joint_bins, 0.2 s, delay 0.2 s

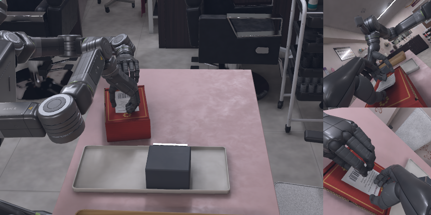R joints 110 20 -84 102 80 -87 78, 470 21 93, -24 6 -97, 97 13 -23, 29, tips 15 25 125, 21 69 126, 4 69 125, -12 70 122, -27 72 109. L joints 60 55 -45 106 138 -47 -63, 474 99 110, 11 -73 -67, -10 66 -74, 45, tips 15 -15 124, 21 -75 125, 4 -75 125, -12 -76 122, -28 -78 110. Torso joints 184. Base. Camera 643 -1274 908, -3 84 -54, 100 2 -3

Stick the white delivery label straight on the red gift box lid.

128 128 128 128 128 128 128 98 128 128 128 128 128 128 128 128 128 128 128 128 128 128 128 129 128 128 129 127 129 130 119 128 127 128 128 128 128 128 128 128 128 128 128 128 128 128 128 128 128 128
